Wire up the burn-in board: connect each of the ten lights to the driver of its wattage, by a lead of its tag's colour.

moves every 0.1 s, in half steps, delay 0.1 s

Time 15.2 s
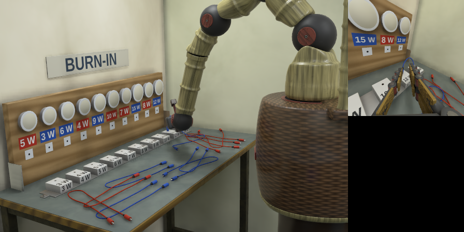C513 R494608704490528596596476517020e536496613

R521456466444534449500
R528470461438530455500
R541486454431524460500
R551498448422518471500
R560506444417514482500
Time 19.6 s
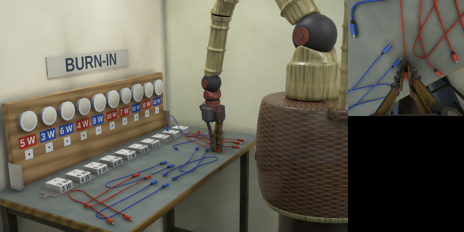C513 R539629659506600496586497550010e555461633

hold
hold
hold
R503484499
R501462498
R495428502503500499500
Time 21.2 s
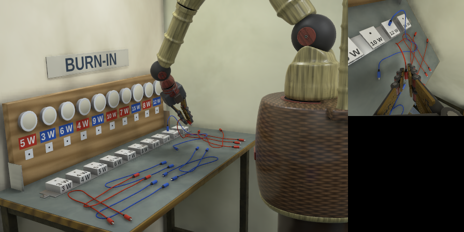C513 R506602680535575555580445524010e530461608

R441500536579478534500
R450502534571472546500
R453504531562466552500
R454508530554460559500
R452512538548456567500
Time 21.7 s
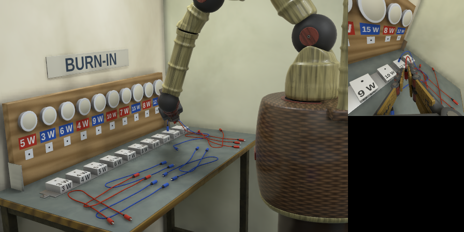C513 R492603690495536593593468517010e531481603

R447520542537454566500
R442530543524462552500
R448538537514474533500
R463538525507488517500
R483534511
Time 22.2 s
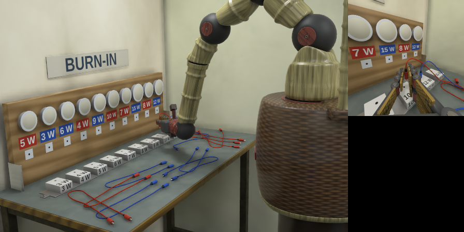C513 R479611700462508592592500539010e535507613

R496520500
R501508498
Re506512497
hold
hold
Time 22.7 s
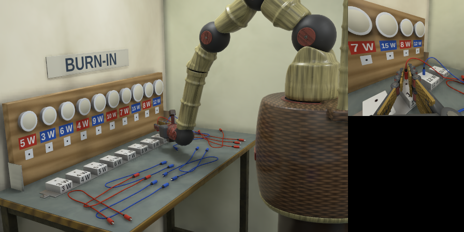C513 R478615700461508592592500539010e536511613

hold
hold
hold
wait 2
R501500498501500498500
R500506500
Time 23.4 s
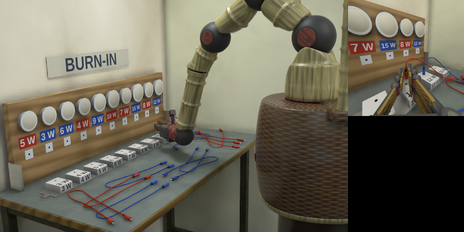C513 R478615701461508592592500539010e536511613

R498510499501498498500
R499510497501498498500
R502510496
R504510497498500499500
R505510496
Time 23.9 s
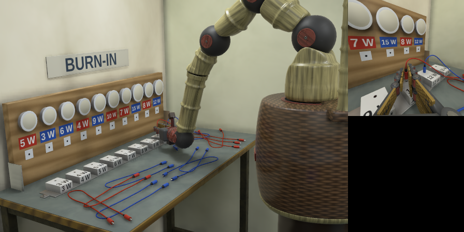C513 R478618701461509592592499540010e535514613

R505510496
R506520494496500498500
R507526492
R508526490
R508524490495500497500
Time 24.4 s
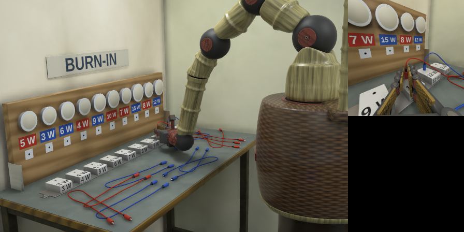C513 R478620701461507592592499540010e535518613

hold
R508524490491500495500
hold
hold
R506508494495500497500
R504494497496500498500
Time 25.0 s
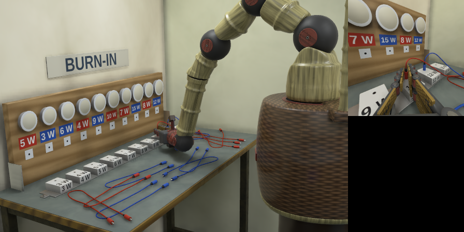C513 R478620701461507592592499539010e535518613

R504492497
hold
R502492496
hold
hold
R502494496502500501510
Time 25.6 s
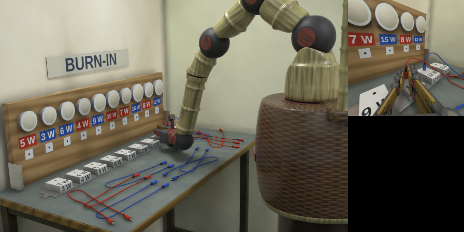C513 R478620701461509592592498539010e535516613

hold
hold
R502496496
hold
hold
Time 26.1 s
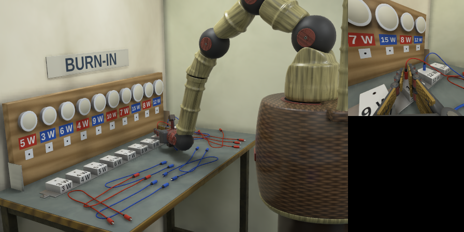C513 R478620701461508592592498539016e535516613

hold
hold
hold
R508494486
R514492471498500499500
R521488450496506491500
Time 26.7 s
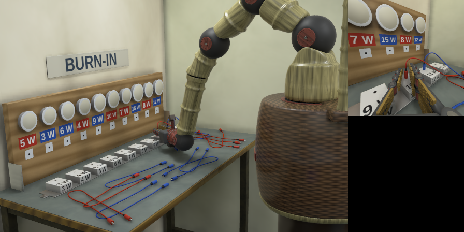C513 R479620698461509592592498539020e535515612

R523482437492514482506
R515470447482528463500
R508462465469540449500
R499454481459542446500
R498460487453540449500
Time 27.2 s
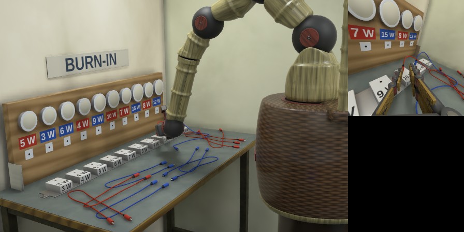C513 R482613687491535593594473519021e526493602

R498458492446534457500
R499458490440530465500
R507454488435524473500
R514456483429518484500
R521466475428512497500
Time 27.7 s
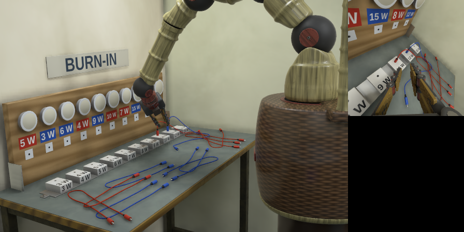C513 R482604685524570567587454516026e522475605

R528484470433506506500
R533506468442502514500
R534520471449500518500
R532530474453498520500
R529536480453496520500
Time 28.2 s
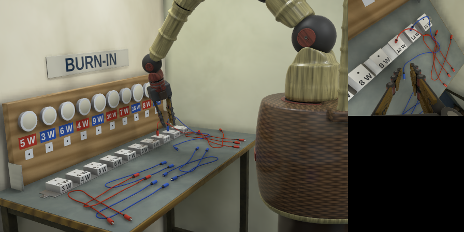C513 R490606677517597518591477534026e533461618

R527544483457494520500
R525552484462494520500
R519556486473494515500
R512548491
R506532494496500503500
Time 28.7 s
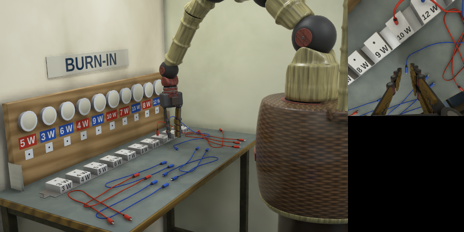C513 R495619674504600492591500541026e538468629

R503516495
R501504498
hold
hold
hold
hold
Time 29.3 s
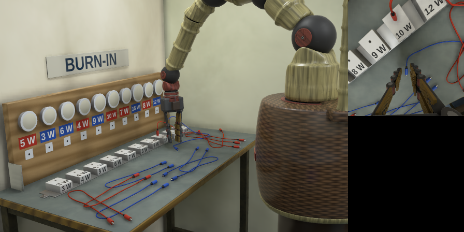C513 R495622674504600491591500541026e538470630

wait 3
R505510496500504500493
R507524495500508500500
R509532496500508500500
R505526498
R504518497502502501500
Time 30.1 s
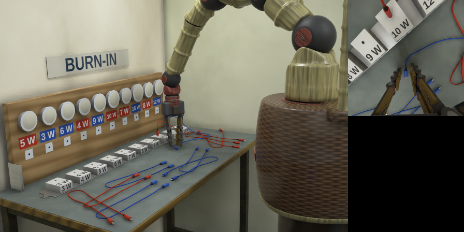C513 R496627673504599491593500537025e537475632

R502510496
R501502498502500501480
R499502497500500500500
hold
hold
